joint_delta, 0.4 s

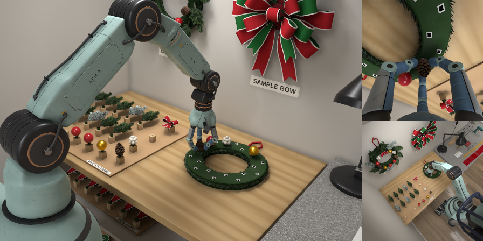R joints 10 41 90 4 43 -115, 556 -88 58, 4 3 -100, -21 98 2, 26, tips 0 -19 145, 19 11 145, -19 10 145. Torso joints 319. Base. Camera -393 -678 690, 73 52 -43, 59 -80 3

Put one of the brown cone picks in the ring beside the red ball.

R498477504497519505511t500491501i507504500m493504500 B500500500
